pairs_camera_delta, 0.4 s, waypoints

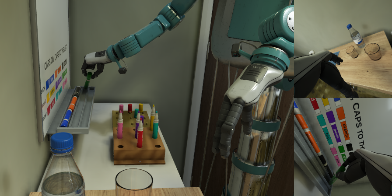R -233 -94 1119, -36 60 71, -93 -29 -22, 4, tips 17 35 124, 15 62 125, 7 45 63. L 161 72 502, -6 95 30, 66 -19 72, 96, tips 15 12 123, 21 -106 124, 4 -106 125. Base. Camera 466, 6 -95 -30

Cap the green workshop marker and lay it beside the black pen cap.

R: position x=-22 y=+64 z=-9 rotation rx=-8.0 ry=+0.2 rz=-9.6 grip=-4 thumb thumb_x=+1 thumb_y=+12 thumb_z=-4 index index_x=+2 index_y=-12 index_z=-4 middle middle_x=+0 middle_y=+0 middle_z=+0 | L: position x=+0 y=+0 z=+0 | base forward=+0 left=+0 turn_left=+0.0
